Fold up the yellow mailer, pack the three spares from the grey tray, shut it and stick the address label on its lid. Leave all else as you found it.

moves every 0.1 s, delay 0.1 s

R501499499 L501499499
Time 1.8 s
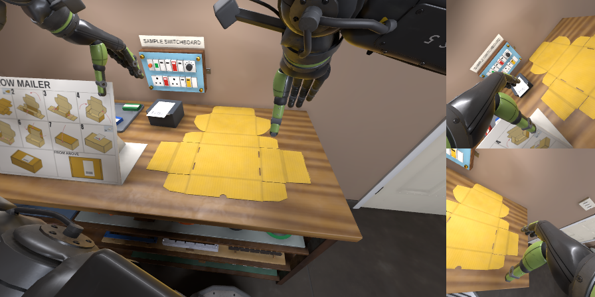C544 R527548327500600501542500591096t515488623i521606624m504606625r487607622l472604602e585517272 L434547361500600500458500409096t515512623i521394624m504394625r487393622l472396602e381537289 E525543

R501497499 L501497499
R500492498e499493501 L501491499e500494500
R500485498e499485501 L500484498e499488501
R501479499e499479501 L500478498e500481500
R501474499e498477500 L501474499e500476499
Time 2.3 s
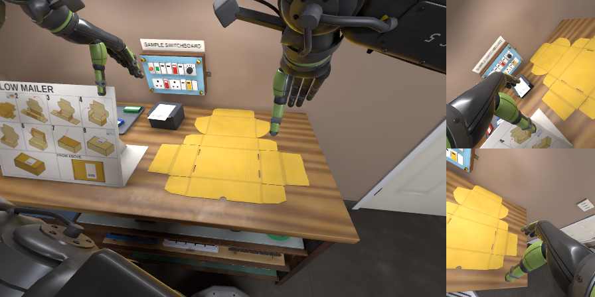C544 R527548327500600501542500591096t515488623i521606624m504606625r487607622l472604602e585518272 L433547361500600500458500409096t515512623i521394624m504394625r487393622l472396602e381537289 E525543

R501473498e498476500 L501472499e501474499
R501475498e498477500 L501474498e500477500
R501477499e498478500 L501477498e500480500
R500479499e498480501 L500480499e500482500
R500480498e499480501 L500480499e500482501
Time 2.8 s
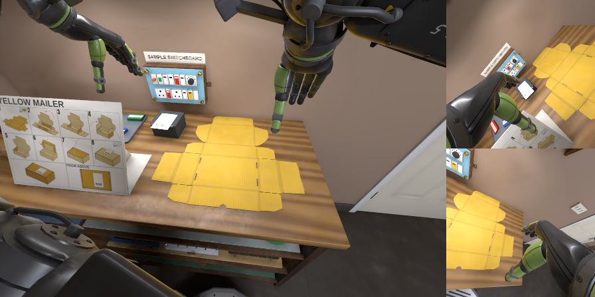C544 R527547327500600500542500591096t515488623i521606624m504606625r487607622l472604602e585516271 L434545360499600500458500409096t515512623i521394624m504394625r487393622l472396602e381534289 E525543

R500479498e499479501 L501478499e500482501
R501478498e499479501 L501478498e500481500
R501478498e499479501 L501478498e500480500
R501480498e499480501 L501479498e499482501
R501485499e500482502 L501484498e499488502
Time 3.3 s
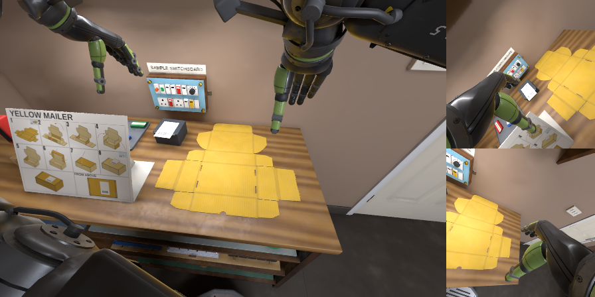C544 R527547327500600500542500591096t515488623i521606624m504606625r487607622l472604602e585517271 L434545361500600500458500409096t515512623i521394624m504394625r487393622l472396602e381536288 E525543

R500492499e500490502 L500492498
L500497499
hold
hold
hold
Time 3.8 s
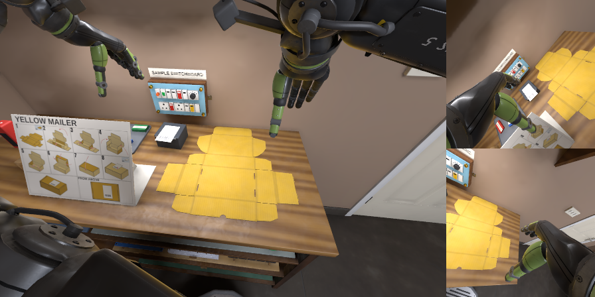C544 R527549327500600500542500591096t515488623i521606624m504606625r487607622l472604602e585517272 L433547360500600500458500409096t515512623i521394624m504394625r487393622l472396602e381537289 E525543

hold
B500501505
B500503518
B499506536
B499509551
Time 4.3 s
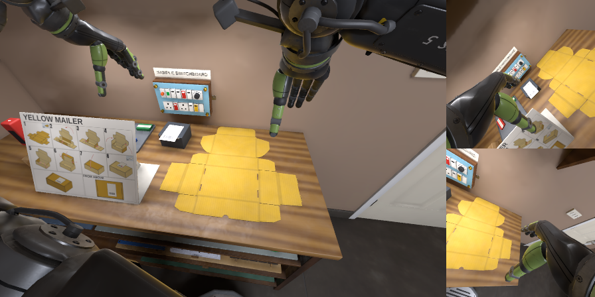C544 R527549327499600501542500591096t515488623i521606624m504606625r487607622l472604602e585517270 L433547360499600500458500409096t515512623i521394624m504394625r487393622l472396602e381537291 E525543

B499511560
B499512564
L501498498 B498512562
B499510556
B499507544
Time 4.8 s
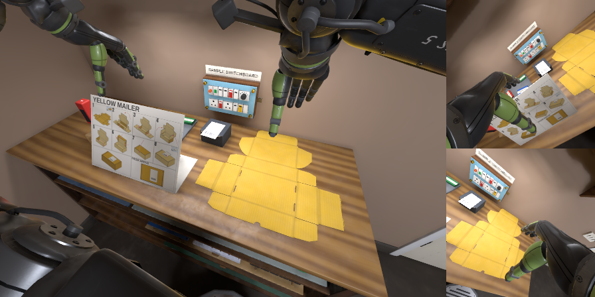C544 R527549327500600500542500591096t515488623i521606624m504606625r487607622l472604602e585517271 L433547360500600500458500409096t515512623i521394624m504394625r487393622l472396602e381537289 E525543

B499505528
R504499498
hold
hold
hold
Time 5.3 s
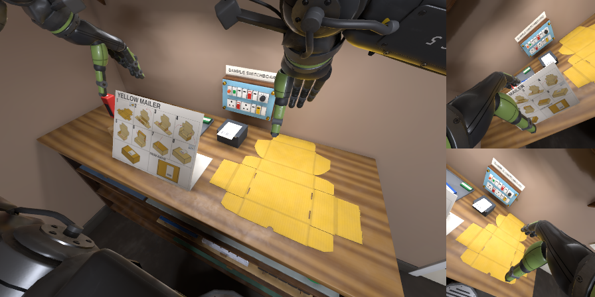C544 R528549327500600500542500591096t515488623i521606624m504606625r487607622l472604602e586517272 L434547360500600500457500409096t515512623i521394624m504394625r487393622l472396602e381537289 E525543

hold
hold
hold
hold
hold
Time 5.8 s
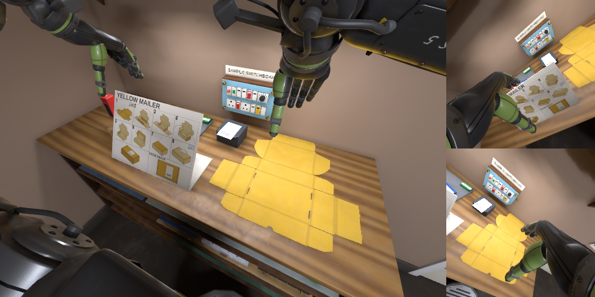C544 R527549327500600500542500591096t515488623i521606624m504606625r487607622l472604602e585517272 L433547360500600500458500409096t515512623i521394624m504394625r487393622l472396602e381537289 E525543

E497500
E482500
E460500
E445500
E451500
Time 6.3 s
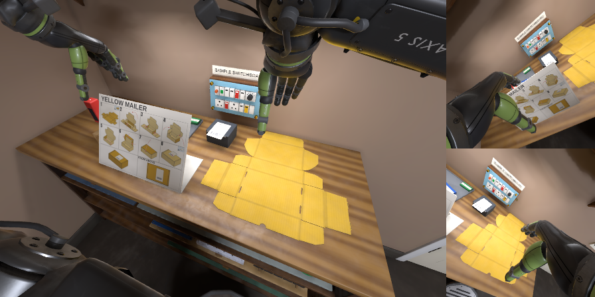C544 R517549330500600500533500594096t515488623i521606624m504606625r487607622l472604602e581517280 L421547353500600500467500406096t515512623i521394624m504394625r487393622l472396602e375537277 E520543

hold
hold
hold
hold
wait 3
Rm500499500
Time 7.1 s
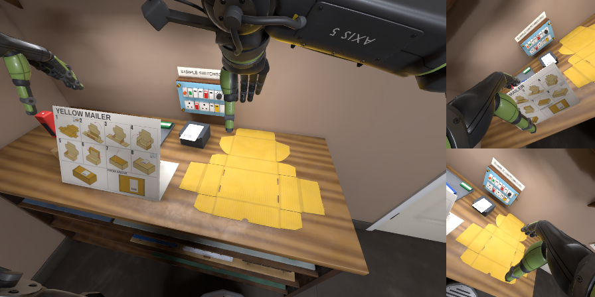C544 R503549331500600500520500598096t515488623i521606624m504606625r487607622l472604602e573517291 L405547342500600500480500402096t515512623i521394624m504394625r487393622l472396602e370537260 E512543

Ri498500500m500485500r500492501l500499501
Ri496500500m500453485r500462496l502480507
Ri495500500m501445465r502437471l505448498
Rm502458453r502447450l507438471
Ri498500500m502482464r502474451l505459452
Rm501495483r501495473l502486462
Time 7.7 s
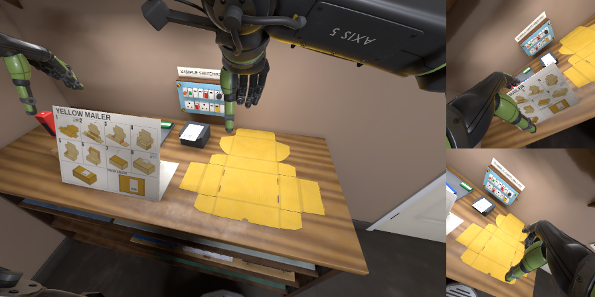C544 R503549331500600500520500598073t515488623i516605624m505548592r489544594l477552600e573517291 L405547342500600500480500402096t515512623i521394624m504394625r487393622l472396602e370537260 E512543

Rm501499495l500500482
hold
Rm500500499r500501499
R499501498499500502500r500501499
R496504496498500505500
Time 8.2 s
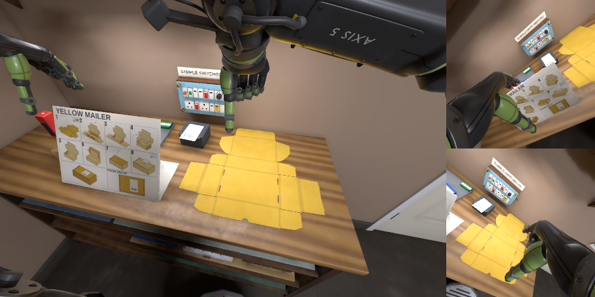C544 R503549331500600500520500598072t515488623i515605624m506544575r490540567l478538560e573517291 L405547342500600500480500402096t515512623i521394624m504394625r487393622l472396602e370537260 E512543

R493507495497501508500e503503501
R490509493495501511500e504502500
R487511490493502515500e506505501
R484513487490503518500e508508501
R482514485487504521500e509509501
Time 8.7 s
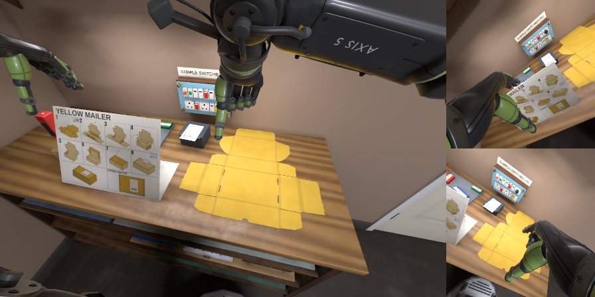C544 R498553328482598492520511597072t515488623i515606624m506544574r490540566l478538560e576519291 L405547342500600500480500402096t515512623i521394624m504394625r487393622l472396602e370537260 E512543

R479513482485506523500e510512502
R477510479482508526500e511513502
R477507476478511528500e514515501
R477502475474513529500e514515500
R478496475470516530500e516516499
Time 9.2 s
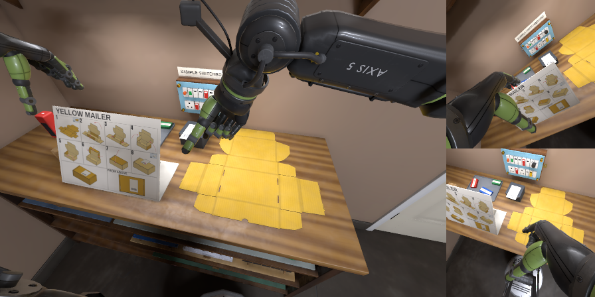C544 R484559317439573470519550584072t515488623i515606624m506544574r490540566l478538560e582526292 L405547342500600500480500402096t515512623i521394624m504394625r487393622l472396602e370537260 E512543

R480490477465518531500e516518499
R484486481461520531500e517520498
R489482488457522530500e517521497
R494479495453524529500e517521496
R499479503449525528500e518523495
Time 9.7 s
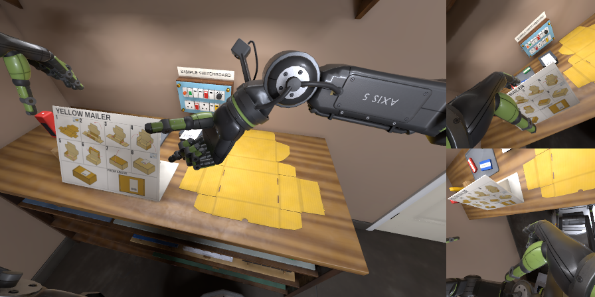C544 R472551307404503473496596527072t515488623i515606624m506544574r490540566l478538560e591535291 L405547342500600500480500402096t515512623i521394624m504394625r487393622l472396602e370537260 E512543

R506482511446525528500e518522493
R513487519444525527500e517522492
R520494525442525526500e517524491
R525504529441525526500e517524490
R530515532441525525500
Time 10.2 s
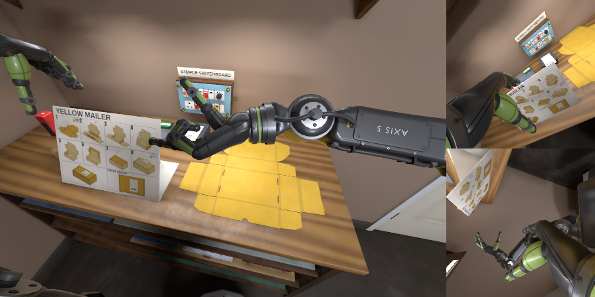C544 R476542318419462545442564449072t515488623i515606624m506544574r490540566l478538560e601546286 L404547342500600500480500402096t515512623i521394624m504394625r487393622l472396602e370537260 E512543

R535525531442525524500
R538535527443525524500
R539543521445526523500
R540549514449527521500e512515487
R541553506452528519500e510513487
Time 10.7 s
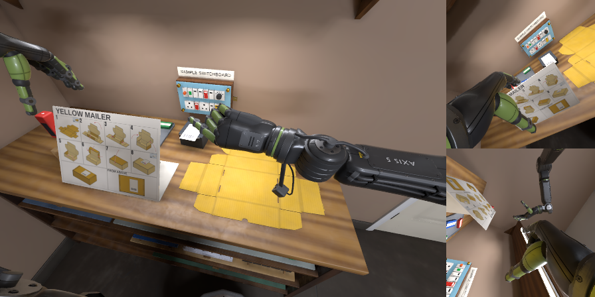C544 R497560336463518591410470469072t515488623i515606624m506544574r490540566l478538560e610557279 L404547342500600500480500402096t515512623i521394624m504394625r487393622l472396602e370537260 E512543

R540555499455528518500e510512487
R539554491459527516500e510511486
R537551485463527513500e508508488
R534548480466526510500e507509489
R531543477470524508500e505508490
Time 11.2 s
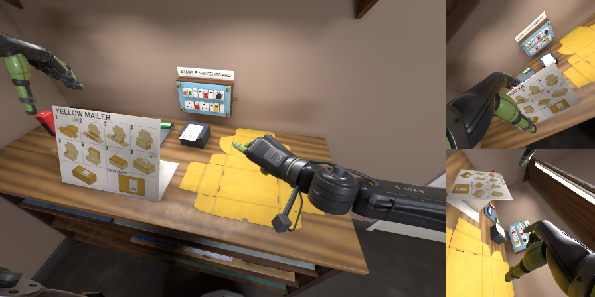C544 R519593334489578562430450551072t515488623i515606624m506544574r490540566l478538560e616564271 L404547342500600500480500402096t515512623i521394624m504394625r487393622l472396602e370537260 E512543

R527537475474522506500e505504492
R524531475478520504500
R521525477482517503500
R517520479485514502500
R513515483488511500500
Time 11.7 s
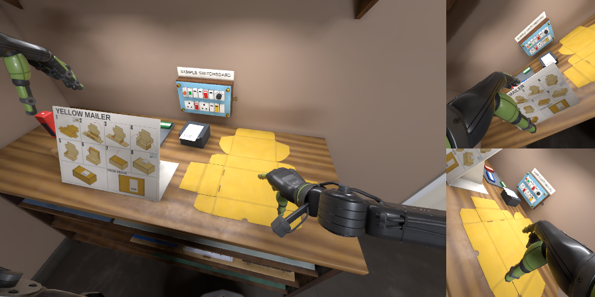C544 R534614319496597523465477591072t515488623i515606624m506544574r490540566l478538560e619568265 L404547342500600500480500402096t515512623i521394624m504394625r487393622l472396602e370537260 E512543

R509510487492507500500
R505504492496504500500
R503501496
hold
R501499499
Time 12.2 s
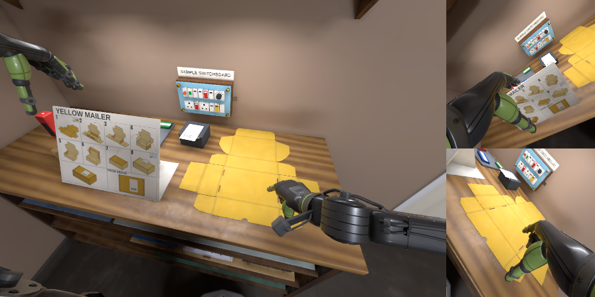C544 R538619313498599510477489597072t515488623i515606624m506544574r490540566l478538560e620569264 L404547342500600500480500402096t515512623i521394624m504394625r487393622l472396602e370537260 E512543

R501499499500500500500
hold
L501499498
L500501498500501499500
L500505499499502497500
L500508500499503496500e498510500
L501511500499504495500e498513501
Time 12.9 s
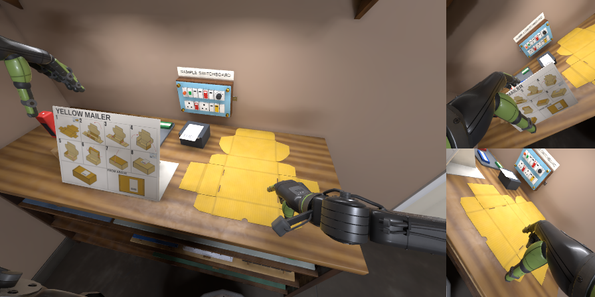C544 R538619313498599510477489597072t515488623i515606624m506544574r490540566l478538560e620569264 L404548342502600499479500402096t515512623i521394624m504394625r487393622l472396602e369539261 E512543

L503514501499505494500e498518504
L507517503498507493500e499522507
L511518504499509492500e499523511
L516520506499511492500e502525512
R501498499e501498500 L523519507499513492500e504525518
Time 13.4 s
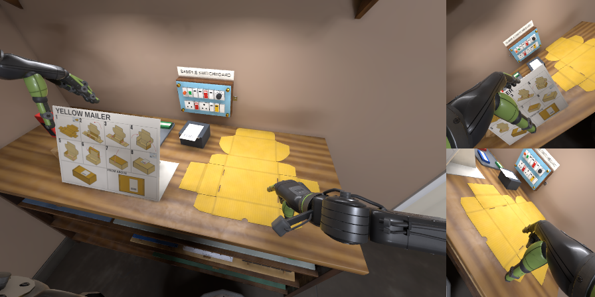C544 R538619313498599510477489597072t515488623i515606624m506544574r490540566l478538560e620569264 L408558344515599495465501406096t515512623i521394624m504394625r487393622l472396602e369549263 E512543

Re500497501 L530518509499515492500e507525523
L538516511501517491500e510524526
L544512511502519492500e514520531
L550508510502521494500e517514534
L555503508503522496500e520509536
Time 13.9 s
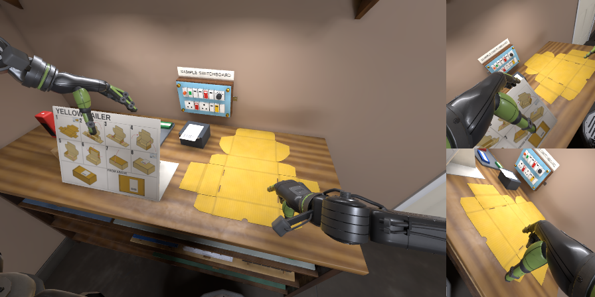C544 R539619313498599510477489597072t515488623i515606624m506544574r490540566l478538560e620568264 L424567349527596489442507419096t515512623i521394624m504394625r487393622l472396602e373562276 E512543

L558499505504522497500e523504537
L559496502505522498500e524498535
L558493499506522500500e525492533
L556491496507522502500e526485532
L553490494507521503500e527483529
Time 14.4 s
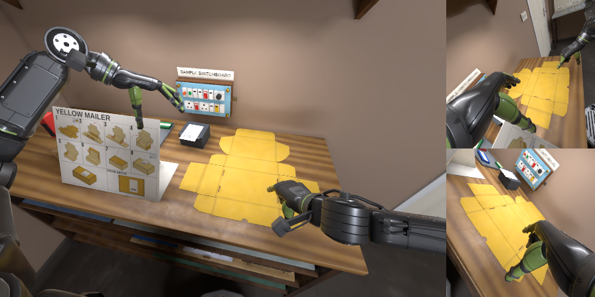C544 R538619313498599510477489597072t515488623i515606624m506544574r490540566l478538560e620568264 L458567352524596485412515456096t515512623i521394624m504394625r487393622l472396602e386563296 E512543

L549490492507519504500e527480526
Re501499500 L544490491508517505500e525476522
L537491490508515506500e523476517
L531491490507513506500e522477514
L526493491506512506500e519478510
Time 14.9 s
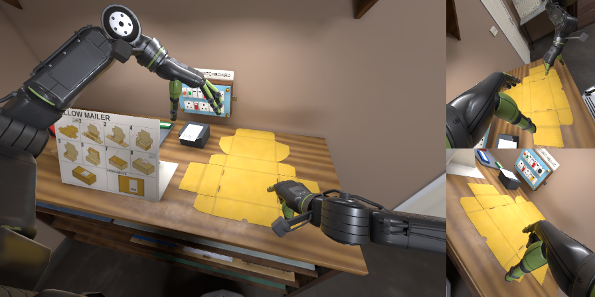C544 R538619313498599510477489597072t515488623i515606624m506544574r490540566l478538560e620568264 L482563348510599492401509490096t515512623i521394624m504394625r487393622l472396602e400551309 E512543

L521495492505510505500e517482508
L516495494505507504500e513484505
L511496495504505504500e510487503
L506497496502503502500e508492503
L503498498501501501500e503497501
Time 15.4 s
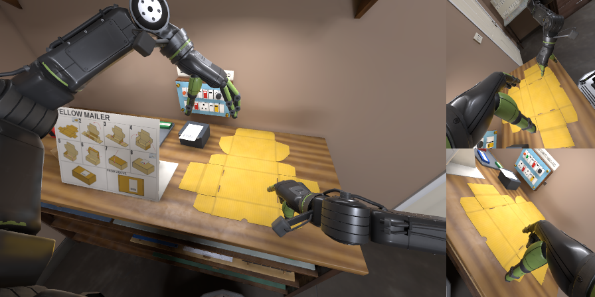C544 R538619313498599510477489597072t515488623i515606624m506544574r490540566l478538560e620568264 L491560345500600500400500505096t515512623i521394624m504394625r487393622l472396602e408540313 E512543

hold
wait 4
L500498498
L500498497
hold
hold
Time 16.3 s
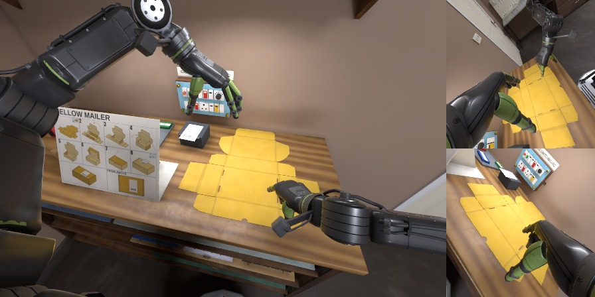C544 R538619313498599510477489597072t515488623i515606624m506544574r490540566l478538560e620568264 L491560345500600500400500506096t515512623i521394624m504394625r487393622l472396602e409540314 E512543

hold
R487507501t500510502i500490502 L510523506
R474515503t500512501i500489501 L521547514
R469518505t500513501i500487501 L526558518e519524512
R469517505t500509497i500489492 L525557517e520523511
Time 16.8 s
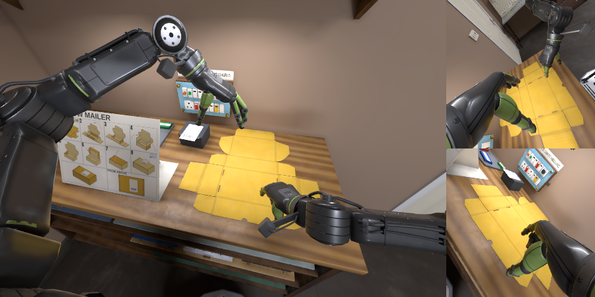C544 R533622314497599510477489597059t515496625i516597626m506544574r490540566l478538560e615572270 L496570348500600500400500506096t515512623i521394624m504394625r487393622l472396602e412545316 E512543

R469516504500500500500t500510492i500487486 L524557514e519525509
R470516503500500500500t500513483i500488483 L522557512e521526508
R470517503i501491489 L519560511e520529506
R470516504t501509490i501497496 L515560510e519530504
R470516504t500503496i500497499 L511562508e516531501
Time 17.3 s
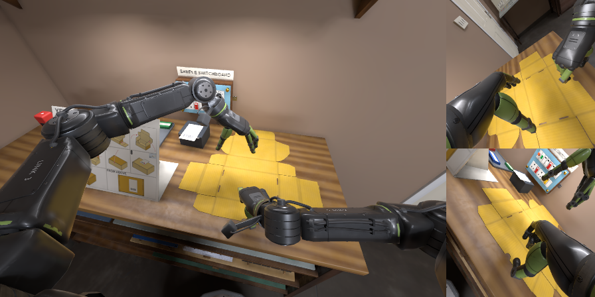C544 R514633317498599510477490597029t516515609i516576608m506544574r490540566l478538560e600581281 L509606357500600499400500506096t515512623i521394624m504394625r487393622l472396602e422558320 E512543

R472516504t501503499 L508562505500501499500e515532499
R483509502t500501499i501495499r500500499l501501499 L505551503
R494502499t500501500i500499500 L503537501
R500499498i500501500 L502519500
L501505499
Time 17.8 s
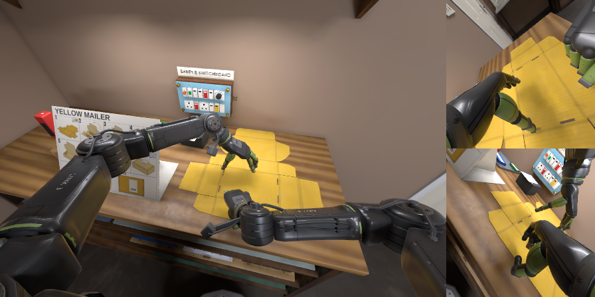C544 R505638318498599510477490597024t516519606i517573607m506544574r490540566l479539559e589587286 L513633359500600499400501506096t515512623i521394624m504394625r487393622l472396602e430573320 E512543

hold
hold
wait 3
R501498498
hold
hold
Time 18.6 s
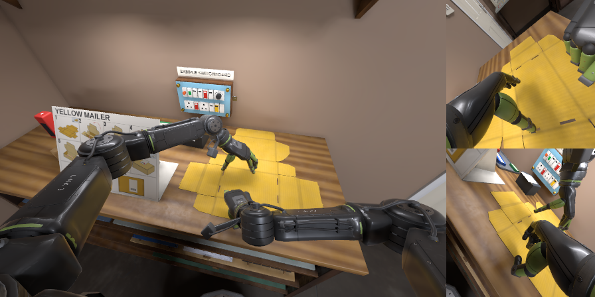C544 R505638318498599510477490597024t516519607i516574607m506544574r490540566l479539559e589587286 L513634359501600499400501506096t515512623i521394624m504394625r487393622l472396602e430574320 E512543

hold
L500508498t500490501i500510501m500510500r500510500l500507504
L500516497t500492502i500504501m500502500r500506500l500504502
L500520497500499500500t500498501i500504501m500503500r500503500
L500519497t500497501i500501500m500501500r500503500l500502501
